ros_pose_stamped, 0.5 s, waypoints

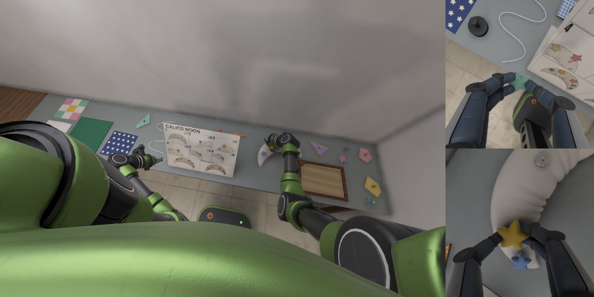R 597 -207 60, 13 -9 -99, -63 -77 -2, 18, tips 0 -30 145, 12 4 145, -12 5 145. L 328 436 172, 33 15 -93, 42 -91 0, 14, tips 0 16 145, 12 -15 146, -12 -15 146. Base. Head 11 64. Camera 91 13 985, 43 8 -90, 19 -98 0
right_pose: {position: {x: 0.5969, y: -0.2066, z: 0.0599}, orientation: {x: 0.939, y: -0.335, z: 0.076, w: 0.018}}
right_gripper: {position: 0.0175}
right_thumb: {thumb_x: 0.0000, thumb_y: -0.0300, thumb_z: 0.1447}
right_index: {index_x: 0.0115, index_y: 0.0043, index_z: 0.1452}
right_middle: {middle_x: -0.0115, middle_y: 0.0051, middle_z: 0.1449}
left_pose: {position: {x: 0.3281, y: 0.4364, z: 0.1721}, orientation: {x: -0.961, y: -0.209, z: -0.178, w: 0.039}}
left_gripper: {position: 0.0142}
left_thumb: {thumb_x: 0.0000, thumb_y: 0.0164, thumb_z: 0.1452}
left_index: {index_x: 0.0115, index_y: -0.0150, index_z: 0.1463}
left_middle: {middle_x: -0.0115, middle_y: -0.0147, middle_z: 0.1463}
base: {forward: 0.0000, left: 0.0000, turn_left: 0.000}
head: {pan: 0.193, tilt: 1.119}

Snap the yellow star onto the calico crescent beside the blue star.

right_pose: {position: {x: 0.5965, y: -0.2067, z: 0.0605}, orientation: {x: 0.939, y: -0.335, z: 0.074, w: 0.019}}
right_gripper: {position: 0.0021}
right_thumb: {thumb_x: 0.0000, thumb_y: -0.0202, thumb_z: 0.1430}
right_index: {index_x: 0.0115, index_y: -0.0034, index_z: 0.1427}
right_middle: {middle_x: -0.0115, middle_y: -0.0005, middle_z: 0.1429}
left_pose: {position: {x: 0.3285, y: 0.4363, z: 0.1723}, orientation: {x: -0.961, y: -0.209, z: -0.177, w: 0.040}}
left_gripper: {position: 0.0000}
left_thumb: {thumb_x: 0.0000, thumb_y: 0.0020, thumb_z: 0.1396}
left_index: {index_x: 0.0115, index_y: -0.0036, index_z: 0.1419}
left_middle: {middle_x: -0.0115, middle_y: -0.0052, middle_z: 0.1429}
base: {forward: 0.0002, left: 0.0001, turn_left: 0.000}
